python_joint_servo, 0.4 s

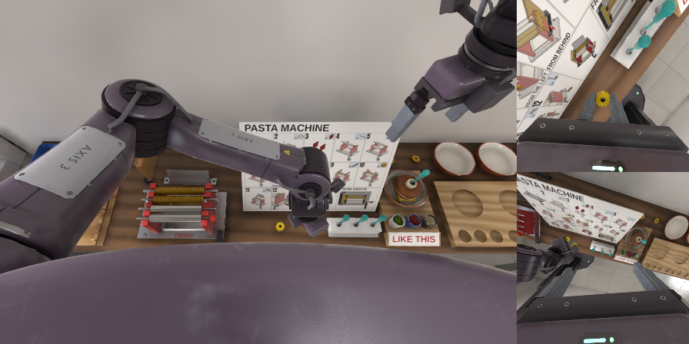R joints 156 58 -136 126 -83 32 126, 377 -279 437, 0 0 -100, 34 -94 0, 110. L joints 72 -6 -113 89 -60 -24 122, 309 -133 98, 9 -15 -98, -87 -49 0, 24. Torso joints 926. Base. Head 0 63. Camera 119 -3 767, 45 0 -89, 0 -100 0
right.servo_j([2.721, 1.008, -2.382, 2.199, -1.457, 0.560, 2.206])
right.gripper.move(0.110)
left.servo_j([1.256, -0.107, -1.964, 1.559, -1.051, -0.412, 2.131])
left.gripper.move(0.024)
torso.move(0.926)
base.move(0.000, 0.000, 0.000)
head.move(-0.001, 1.099)

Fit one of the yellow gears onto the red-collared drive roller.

right.servo_j([2.701, 0.974, -2.366, 2.191, -1.439, 0.569, 2.231])
left.servo_j([1.260, -0.083, -1.966, 1.577, -1.038, -0.411, 2.120])
left.gripper.move(0.000)
base.move(0.011, 0.025, 0.000)
